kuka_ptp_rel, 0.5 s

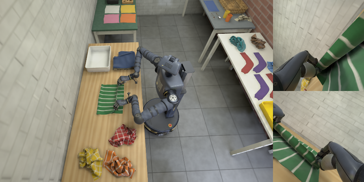R joints 62 66 -98 134 -28 -63 106, 513 -196 53, 67 13 -73, 73 5 68, 0, tips 16 47 122, 18 56 126, 4 51 125, -13 48 121, -28 49 109. L joints 85 20 -117 110 -2 -102 99, 588 82 51, 67 33 -67, -73 10 -68, 0, tips 13 -45 124, 24 -51 126, 3 -52 126, -13 -47 122, -28 -49 109. Torso joints 588. Base. Camera 481 768 1423, -9 -52 -85, -98 18 -1

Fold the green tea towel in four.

R: PTP_REL {A1 -5.25, A2 -0.81, A3 -1.83, A4 1.29, A5 -6.79, A6 -3.80, A7 1.70}
L: PTP_REL {A1 -3.16, A2 0.11, A3 -1.85, A4 2.09, A5 -3.19, A6 -3.50, A7 1.56}
